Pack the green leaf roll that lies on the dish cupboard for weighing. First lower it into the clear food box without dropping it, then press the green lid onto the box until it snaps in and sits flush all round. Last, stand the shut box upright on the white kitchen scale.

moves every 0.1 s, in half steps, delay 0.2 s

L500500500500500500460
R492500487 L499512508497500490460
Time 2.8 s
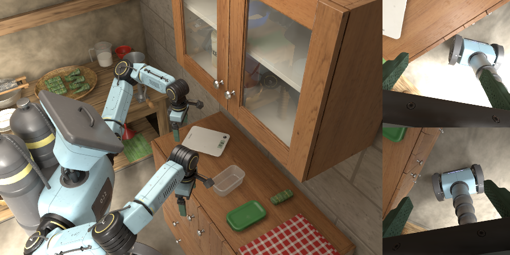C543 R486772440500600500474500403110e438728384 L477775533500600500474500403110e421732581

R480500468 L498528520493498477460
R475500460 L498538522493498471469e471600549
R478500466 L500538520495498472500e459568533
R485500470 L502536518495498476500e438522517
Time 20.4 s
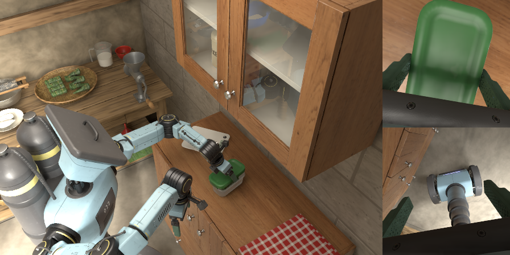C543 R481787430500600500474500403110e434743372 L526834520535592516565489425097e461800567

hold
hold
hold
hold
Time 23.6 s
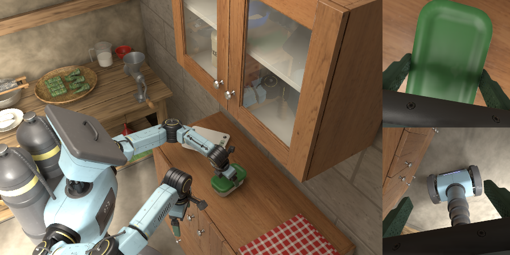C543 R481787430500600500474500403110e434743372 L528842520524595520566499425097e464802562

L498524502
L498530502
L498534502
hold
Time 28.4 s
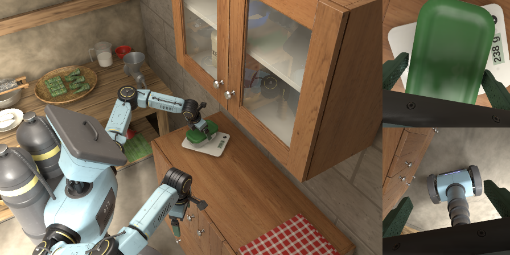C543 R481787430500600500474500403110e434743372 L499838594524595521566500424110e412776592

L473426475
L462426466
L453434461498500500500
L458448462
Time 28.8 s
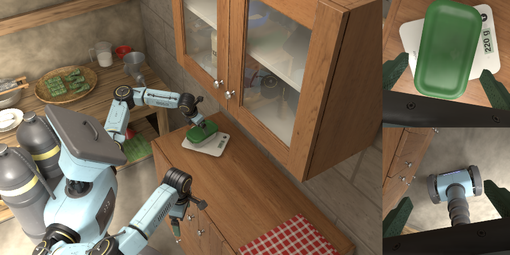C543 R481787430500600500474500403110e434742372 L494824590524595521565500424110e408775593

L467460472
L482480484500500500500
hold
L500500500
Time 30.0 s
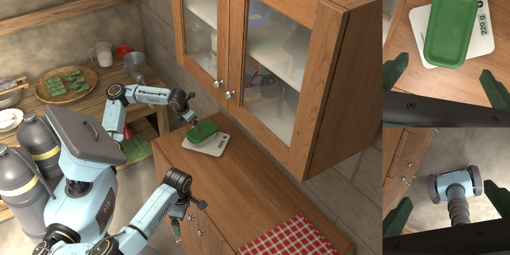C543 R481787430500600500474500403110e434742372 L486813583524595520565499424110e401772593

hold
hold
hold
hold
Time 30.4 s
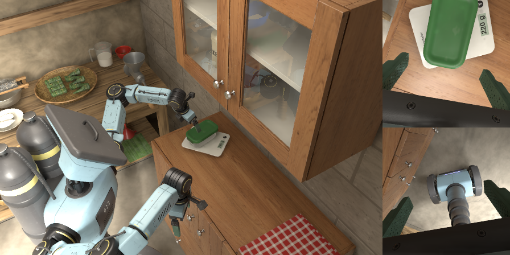C543 R481787430500600500474500403110e434742372 L486813583524595520565499424110e401772593

hold
hold
hold
hold
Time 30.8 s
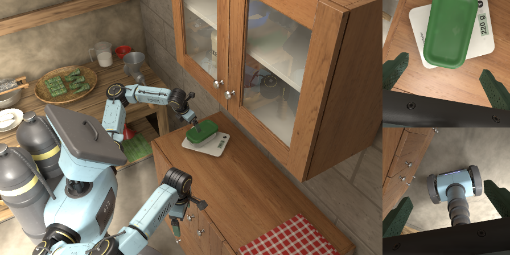C543 R481787430500600500474500403110e434742372 L486813583524595520565499424110e401772593

done
